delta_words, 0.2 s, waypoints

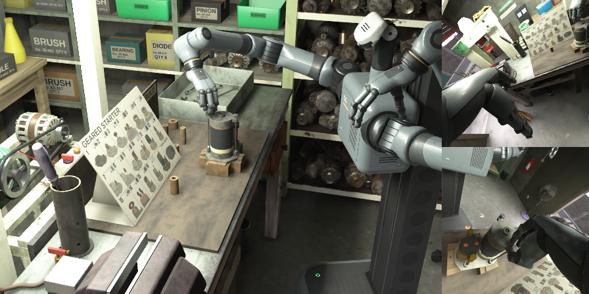R -48 820 1701, 2 100 -4, 48 -5 -87, 19, tips 17 29 123, 25 64 124, 6 65 124, -13 40 67. L 369 599 1197, 0 100 -1, 100 0 8, 96, tips 17 13 122, 29 -106 123, 6 -107 125, -18 -107 121. Base. Camera 1848, 0 49 87, 100 1 0

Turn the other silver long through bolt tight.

R down 1 away 1 tipaway 0 close 7t500503500i500496500m500496500r500500500 L right 0 B500500500
